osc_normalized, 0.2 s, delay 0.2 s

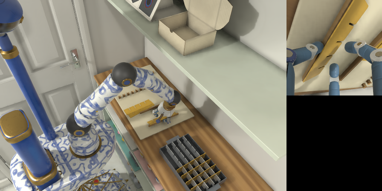R 508 -66 40, 6 35 -93, 14 92 36, 41, tips 0 -29 147, 24 14 147, -25 14 146. Base. Camera -97 -723 1126, 41 57 -72, 80 -60 -1

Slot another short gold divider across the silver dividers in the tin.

[0.002, 0.024, 0.013, -0.103, 0.013, 0.000, 0.83, 0.000, 0.013, -0.003, -0.015, -0.008, -0.005, 0.016, -0.008, -0.006, 0.000, 0.000, 0.000]
